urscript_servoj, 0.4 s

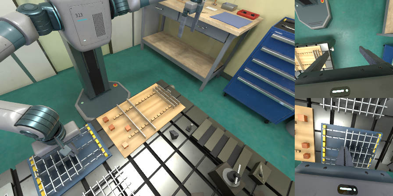R joints 81 60 -84 98 -95 88 40, 602 -412 73, 0 0 -100, -3 -100 0, 3. L joints 119 72 -96 111 -74 107 -139, 480 448 300, 0 0 -100, 0 100 0, 128. Torso joints 584. Base. Camera 907 -340 662, -42 48 -77, 69 72 8
servoj([1.4160, 1.0414, -1.4709, 1.7071, -1.6582, 1.5415, 0.6961]) # right
rq_move(250) # right
servoj([2.0696, 1.2535, -1.6679, 1.9409, -1.2833, 1.8625, -2.4188]) # left
rq_move(0) # left
set_torso([0.584])
set_base([0.000, 0.000, 0.0000])

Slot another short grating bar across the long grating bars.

servoj([1.4117, 1.0340, -1.4744, 1.6988, -1.6595, 1.5441, 0.6955]) # right
rq_move(255) # right
set_base([0.000, 0.000, -0.0001])
